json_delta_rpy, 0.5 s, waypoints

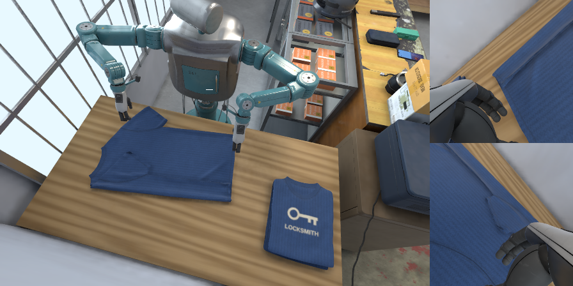R 430 -303 131, -21 -3 -98, 97 12 -21, 44, tips 15 17 124, 21 77 126, 4 76 125. L 481 241 107, -9 -1 -100, -99 -12 9, 44, tips 15 -17 124, 21 -76 126, 4 -76 125. Base. Camera 1023 204 1045, -49 -6 -87, -18 98 4

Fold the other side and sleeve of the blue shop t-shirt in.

{"right": {"position": {"x": -1.4, "y": 0.1, "z": 0.8}, "rotation": {"roll": 0.0, "pitch": -0.2, "yaw": 0.0}, "thumb": {"thumb_x": 0.0, "thumb_y": -0.3, "thumb_z": 0.3}, "index": {"index_x": -0.1, "index_y": 0.3, "index_z": -0.8}, "middle": {"middle_x": 0.0, "middle_y": -0.2, "middle_z": -0.1}}, "left": {"position": {"x": -1.4, "y": 0.1, "z": 0.8}, "rotation": {"roll": 0.0, "pitch": -0.8, "yaw": -0.5}, "thumb": {"thumb_x": 0.0, "thumb_y": 0.2, "thumb_z": -0.1}, "index": {"index_x": 0.0, "index_y": -0.6, "index_z": -0.1}, "middle": {"middle_x": 0.2, "middle_y": -0.4, "middle_z": 0.1}}, "base": {"forward": -107.8, "left": 22.3, "turn_left": -2.7}}
